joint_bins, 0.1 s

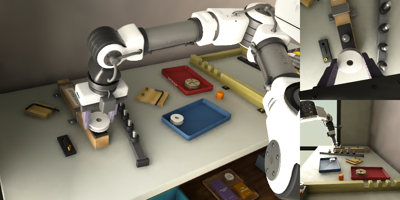R joints 39 106 -86 123 -90 83 -94, 659 167 81, 27 0 -96, 0 -100 0, 55. Torso joints 589. Camera 110 376 505, 71 -47 -52, -51 -86 6

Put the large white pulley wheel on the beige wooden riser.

127 128 127 129 126 128 130 113 128
